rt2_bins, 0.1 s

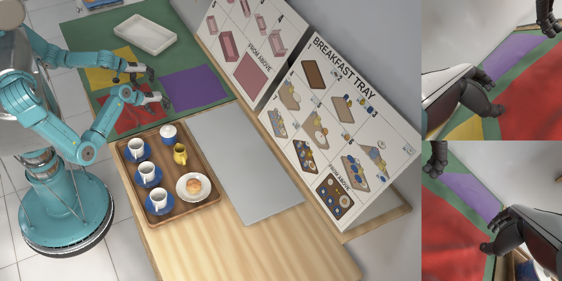R 533 -105 32, 19 0 -98, 98 -1 19, 37, tips 15 21 124, 21 73 125, 4 73 125. L 535 83 30, 19 -1 -98, -98 1 -19, 48, tips 15 -15 124, 21 -78 125, 4 -78 125. Base. Camera 196 -1375 1392, 26 58 -77, 90 -43 -1

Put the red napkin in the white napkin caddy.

0 120 127 129 128 132 129 154 128 128 128 128 128 128 128 128 128 120 129 128 128 131 129 128 128 128 128 128 128 128 128 128 128 128 128 128
